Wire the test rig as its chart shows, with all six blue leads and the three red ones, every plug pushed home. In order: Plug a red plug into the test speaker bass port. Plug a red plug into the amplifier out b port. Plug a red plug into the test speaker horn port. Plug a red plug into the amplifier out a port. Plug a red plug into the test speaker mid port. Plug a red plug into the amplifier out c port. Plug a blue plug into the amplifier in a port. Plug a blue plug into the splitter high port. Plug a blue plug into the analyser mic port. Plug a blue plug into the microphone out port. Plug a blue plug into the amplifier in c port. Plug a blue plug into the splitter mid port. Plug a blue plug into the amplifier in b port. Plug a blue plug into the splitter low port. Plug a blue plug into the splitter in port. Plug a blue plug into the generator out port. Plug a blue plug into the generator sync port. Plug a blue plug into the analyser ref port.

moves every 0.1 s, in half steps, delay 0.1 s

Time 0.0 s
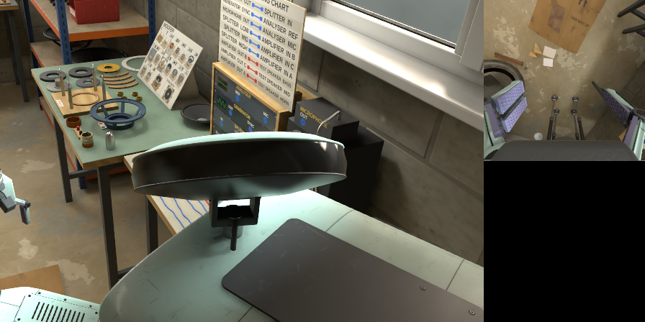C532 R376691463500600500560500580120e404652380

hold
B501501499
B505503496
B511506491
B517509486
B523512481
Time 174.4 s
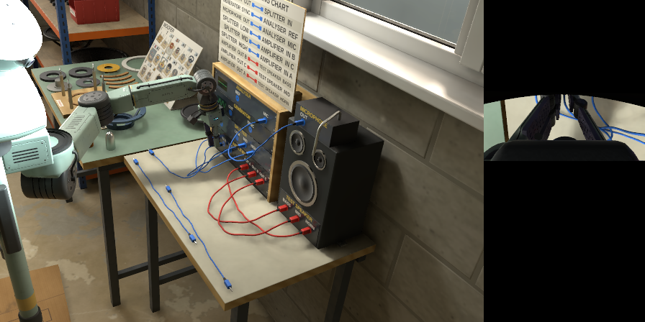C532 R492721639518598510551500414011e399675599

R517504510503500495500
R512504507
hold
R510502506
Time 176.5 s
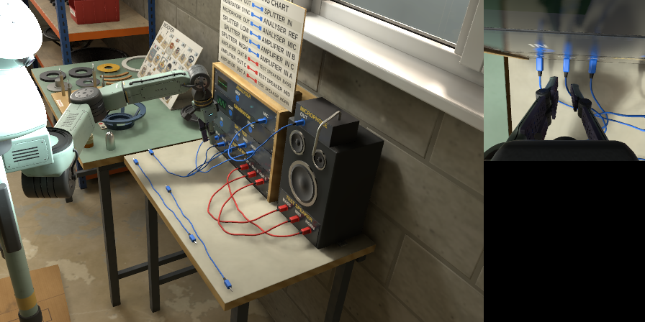C532 R486715636518598512555500417021e391672599

R455490502500464500500
R455492502500462500500
R456492500498462501500
R456494500498462501500e467486495
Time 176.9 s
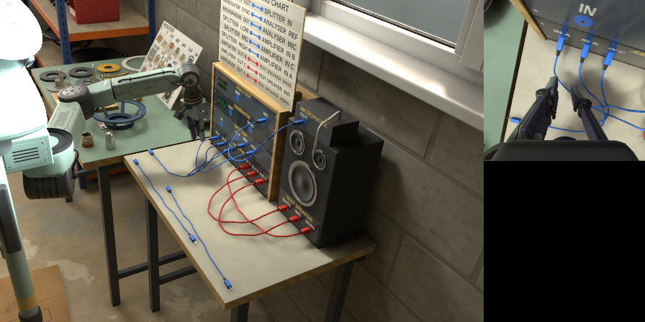C532 R476713636514598516575500433021e383670598

R454498500500462500500
R454500500500462500500
R454502500498462501500
R455504502498462501500
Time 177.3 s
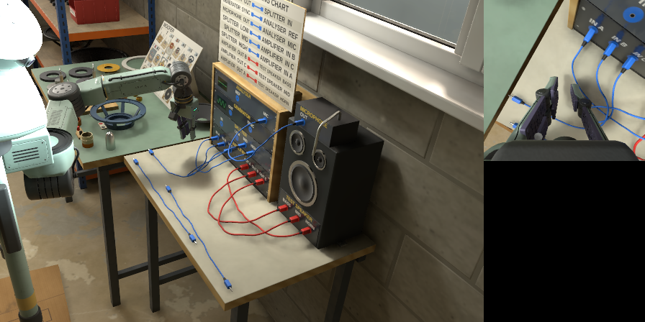C532 R467712636510598519590499456021e376669597

R455508502500462500500
R456510500500464500500e476496494
R456512500498462501500e473494493
R456512500498462501500
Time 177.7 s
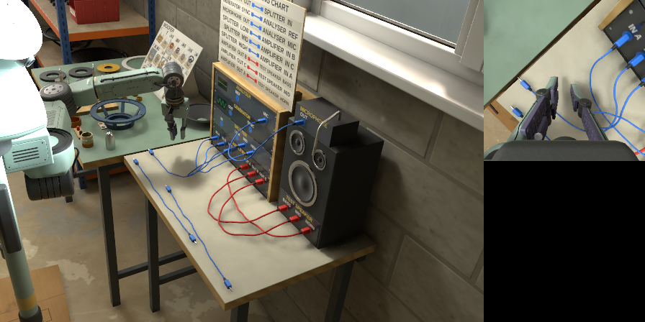C532 R457713636505598521598499482021e370669596

R457514502500462500500
R459518501500464500500
R458520499501462502500
R460522499499462502500
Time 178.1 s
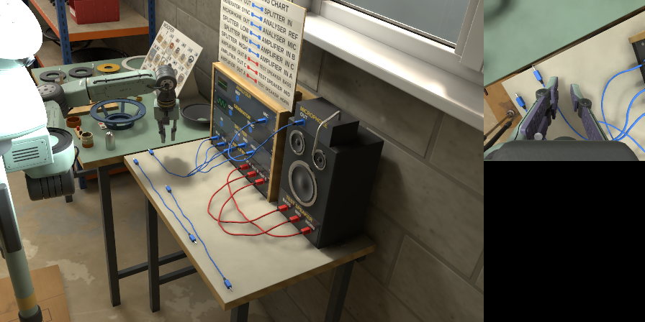C532 R448716636499598521600499510021e364669594

R463524500498462501500e479506493
R463526500500462500500e477504492
R467522501500468500500
R473520501500472500500
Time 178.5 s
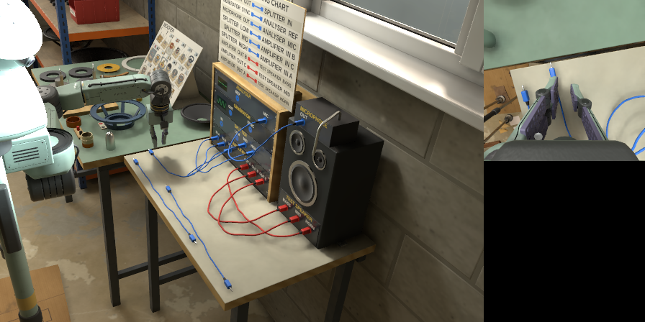C532 R440721636493598520593499537021e360671593

R482514501500480500500
R487510499500486500500
hold
R498502499
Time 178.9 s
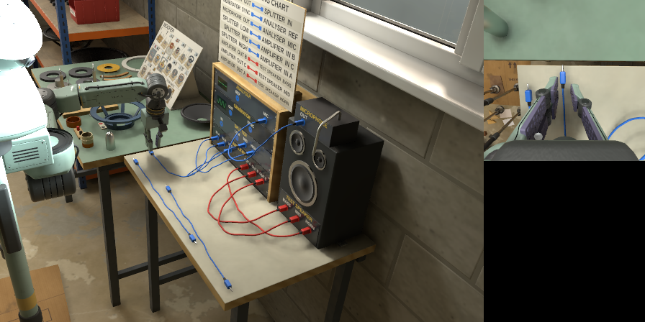C532 R436725636490598518586499551021e358673592

hold
hold
R498512501501500502500
R498524501501502504500
R498530501
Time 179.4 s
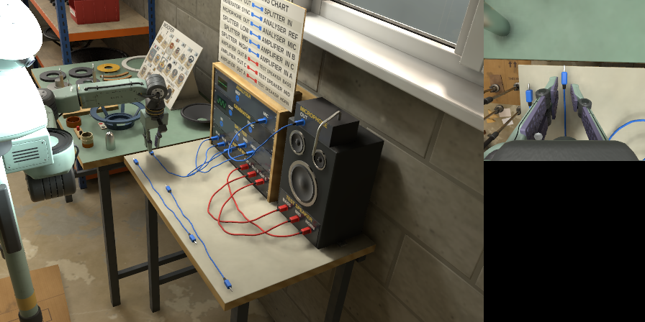C532 R435726636490598518586499552021e358673592

R498526501
R498520501
R500518500
R500512500
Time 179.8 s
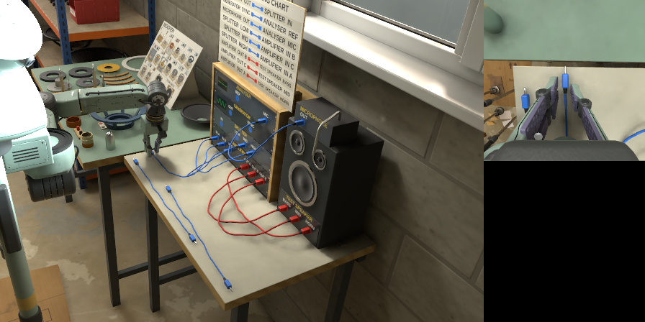C532 R435731636489598519586500551021e358676592

hold
hold
R500500500500500500479
hold
hold
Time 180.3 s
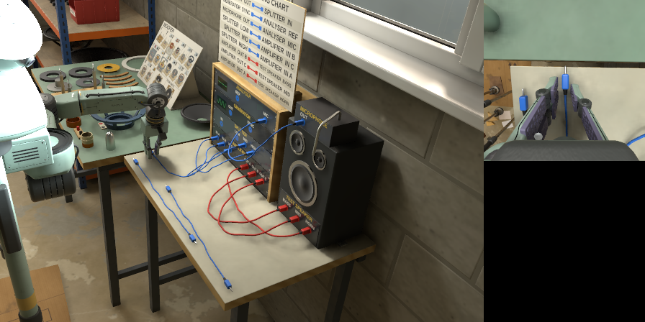C532 R435733636489598519586500551021e358677592

hold
hold
hold
hold
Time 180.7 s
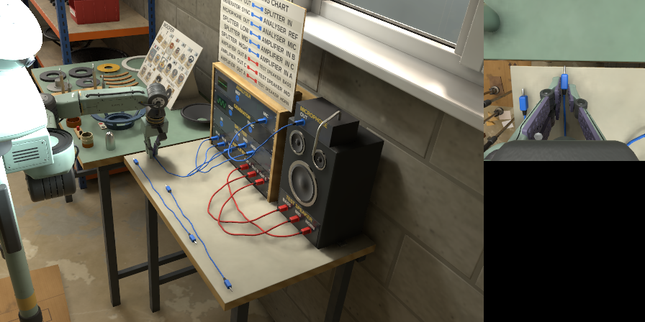C532 R435733636489598519586500551011e358677592

hold
hold
hold
R504478499500502500500e504480501
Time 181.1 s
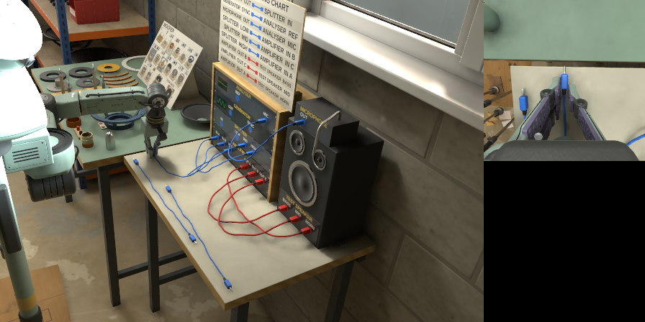C532 R435733636489598519586500551011e358677592

R510460497500506500500
R525456493500518500500
R540466487498530501500
R549470484498538501500
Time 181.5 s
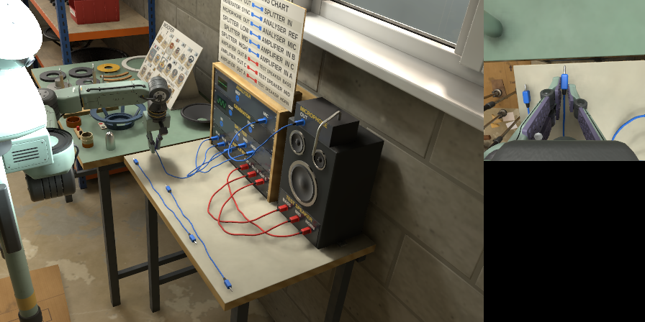C532 R439725635490598519590500543011e359673593

R551472483500540500500
R553472483500540500500e527484507
R555474480500540500500e531484508
R555474482500540500500e529486506
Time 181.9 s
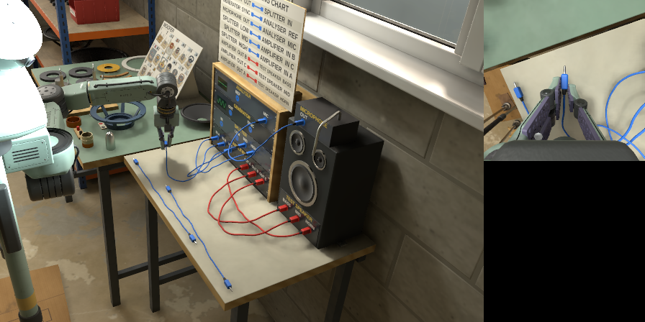C532 R449720632495598521599501516011e365670595

R555474482499540498500e533490507
R557474482499542498500e535488507
R555476480500540500500
R555478482500540500500
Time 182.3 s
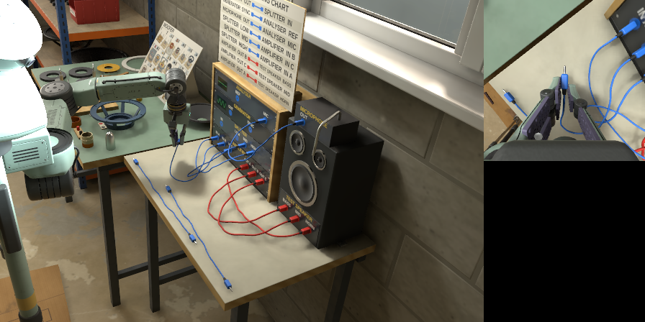C532 R461714628502598521599501486011e371668596

R555478482500540500500
R557478480500540500500
R555478480500540500500
R557478480500540500500
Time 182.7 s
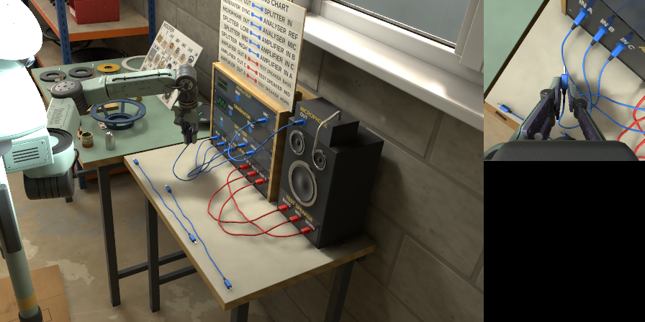C532 R473710624507598520591501459011e379666597

R557478482500540500500e544490502
R555480482500540500500e542488501
R555478482499540498500
R555478480499538498500
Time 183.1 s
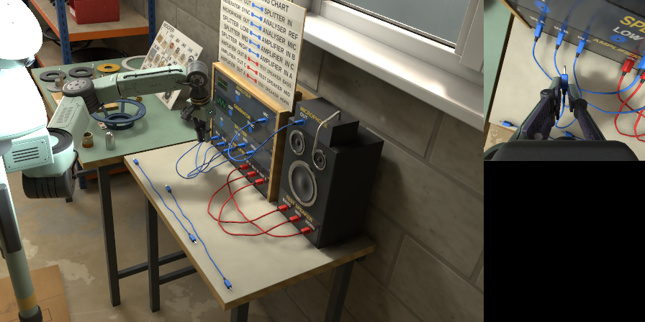C532 R485705620512598516575501434011e389665598

R553478481500538500500
R550484486500534500500
R543492492500526500500
R535508500500516500500
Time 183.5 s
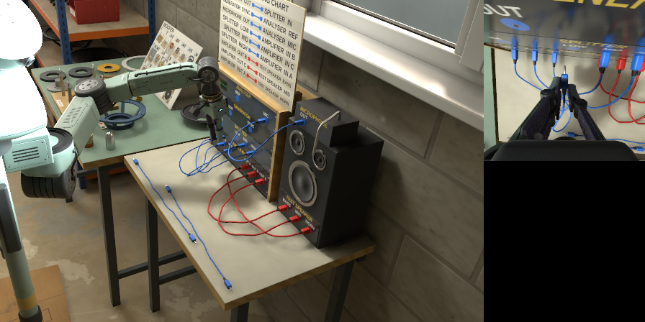C532 R495701617516598512556501417011e398664597

R527518507
R515516508
hold
hold
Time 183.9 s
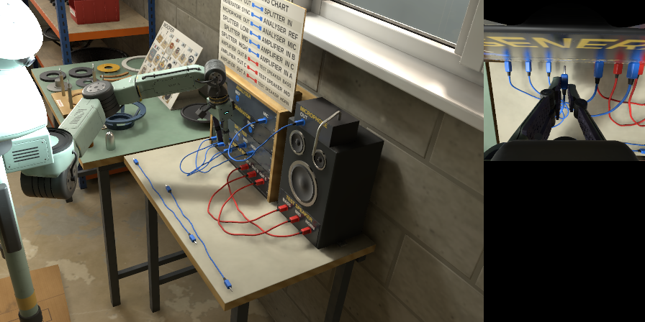C532 R500704618516598511551501414011e403666597

hold
hold
hold
R504498501499500498500
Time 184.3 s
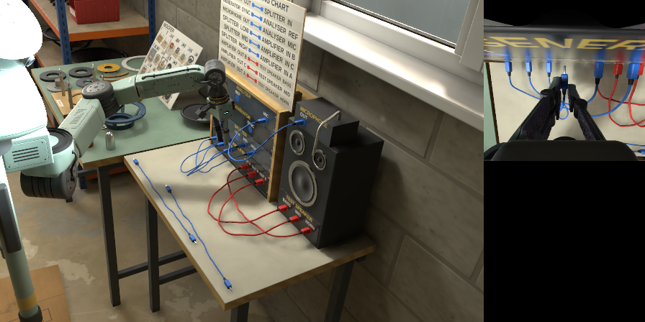C532 R500704618517598511551501414011e403666597

R509496504e501494498
R512496505499500498500
R512498507
R515500508
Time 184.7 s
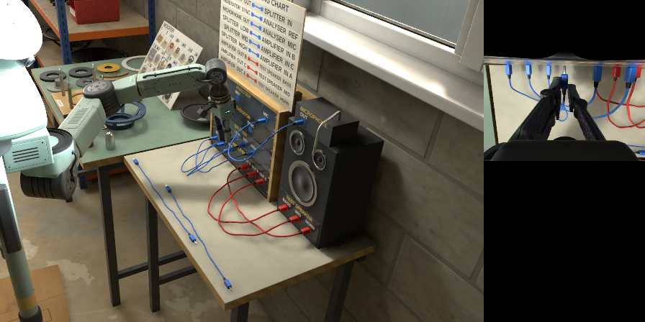C532 R502703618518598511552500414011e404665597

R515502510501500498500
R518502512
R518502512
R517504510
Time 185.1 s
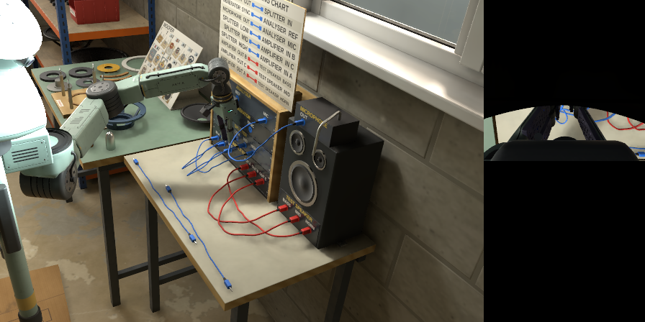C532 R504703620518598510551500414011e407665596

R512504507
hold
R508502506
R503502503501500498500
R498502501
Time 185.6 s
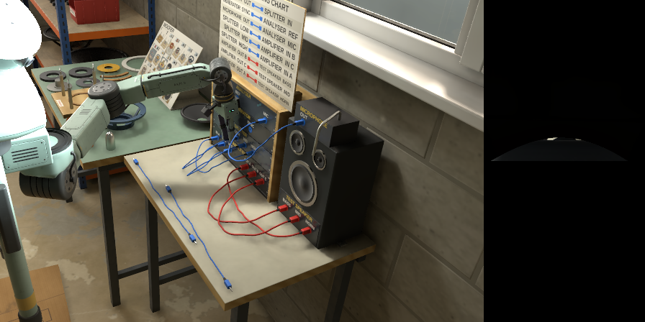C532 R505703620518598510551500414011e408665596

R498500499500500500500
hold
hold
R499500498500500500510
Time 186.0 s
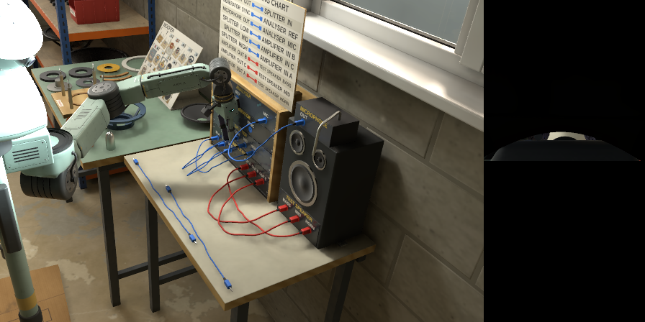C532 R505703620518598511551500414011e408665596

hold
hold
hold
R498498501
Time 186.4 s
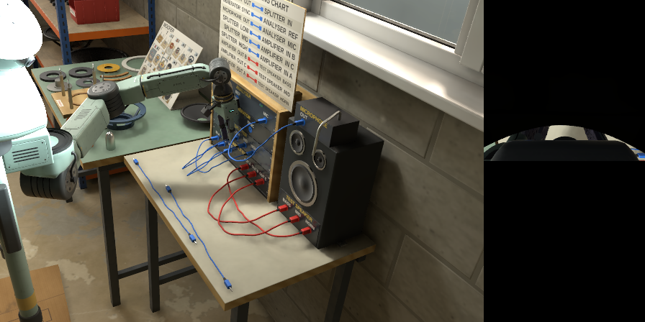C532 R505703620518598511551500414021e408665596

R486486494
R473474485
R462474475500492500500e461482503
R456488469500484500500e453484503
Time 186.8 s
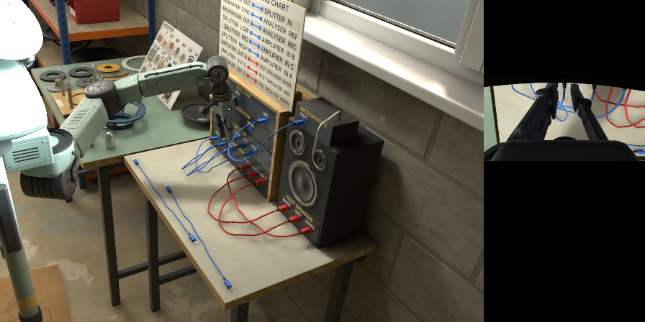C532 R502700618518598511552500414021e405664597

R455506465500474500500
R459516466498466501500
R464522467498462501500
R463524465498460501500
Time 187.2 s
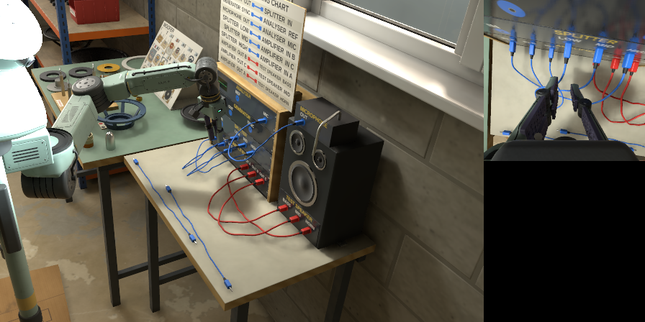C532 R493700612516598514566500424021e395663597

R463522465498460501500e471498500
R464522467498462501500e475494499
R462522467498462501500
R463520465500462500500
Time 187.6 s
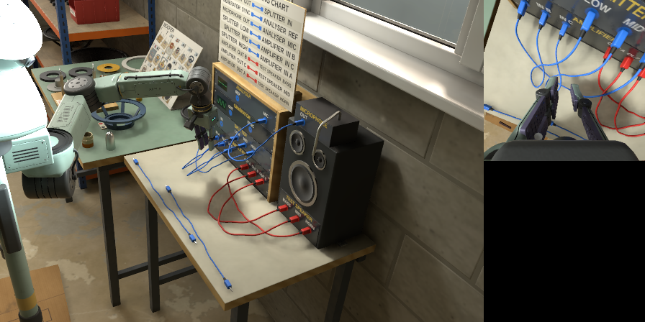C532 R485705604512598518584499446021e389663597

R463520465500462500500
R463522465498462501500
R464524467498462501500
R464524467499460502500e483494499
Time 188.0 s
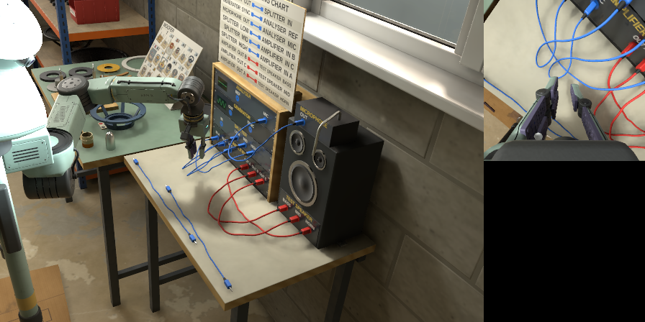C532 R477709597507598520596499471021e384663597

R464524467499460502500
R464524467498462501500
R465528466500462500500
R466530468500460500500
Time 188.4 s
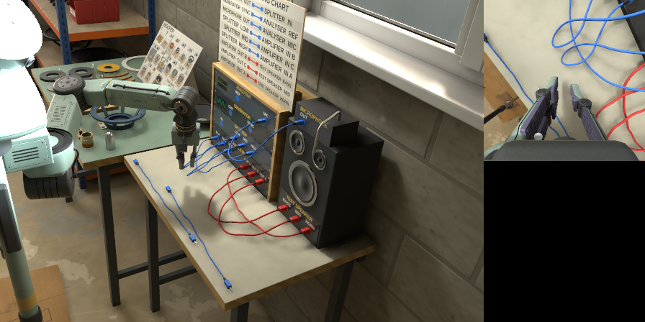C532 R470714590501598521600499499021e381663597

R466530468498460501500
R467530470498462501500e489502499
R471526473500468500500
R477522477500472500500
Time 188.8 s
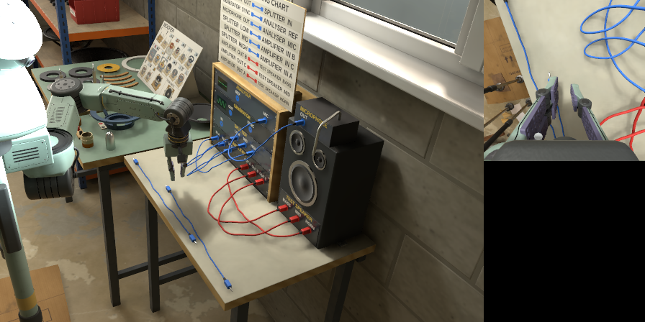C532 R462721583495598520596499527021e379664597

R481518483498478501500
R487514489498486501500
R494508493500492500500
hold
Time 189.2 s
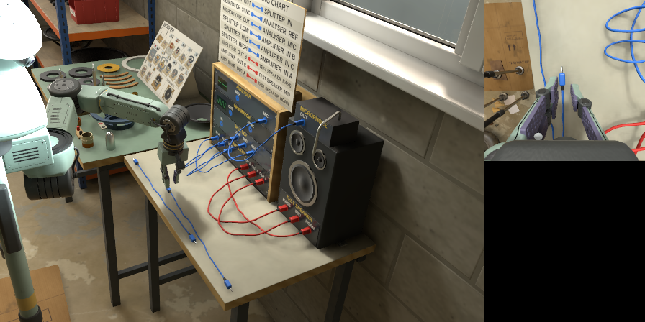C532 R458725579492598519591499542021e378665597

hold
hold
R498510501501500502500
R498522499
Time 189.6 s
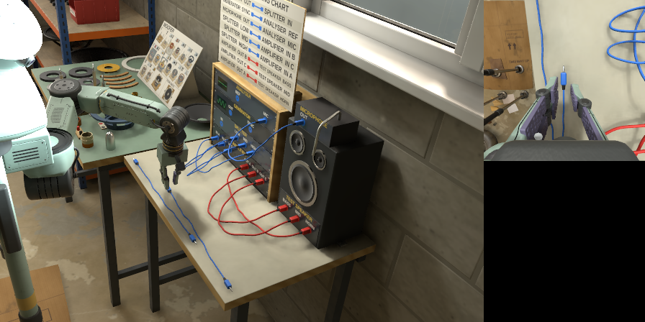C532 R458725579492598519590499544021e378665597

R498528499499500502500
R498524499
R500520500
R500518500
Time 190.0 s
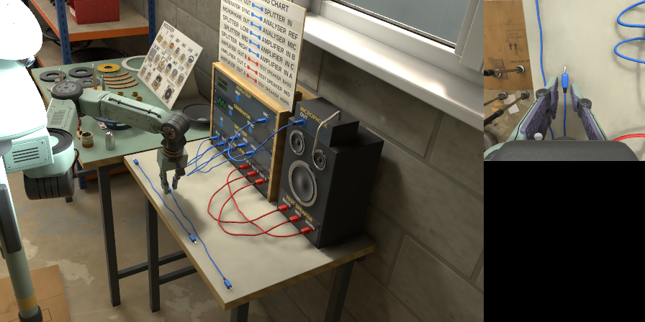C532 R458730579490598519590501544021e378668597

R500512500
hold
R500500500
R500500500502500499479
hold
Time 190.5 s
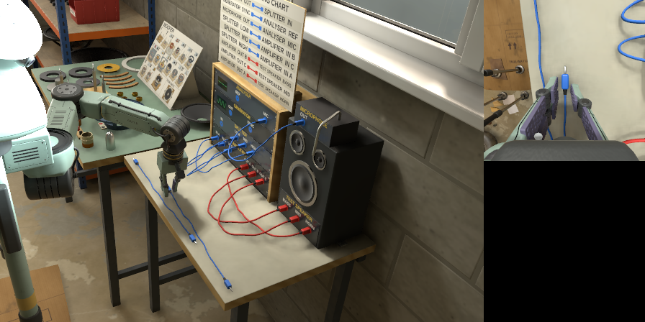C532 R458732579490598519590501544021e378669597

hold
hold
hold
hold
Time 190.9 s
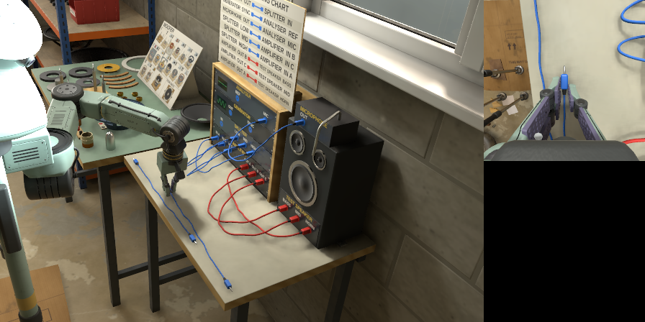C532 R458732579491598519590500544012e378669597

hold
hold
hold
hold
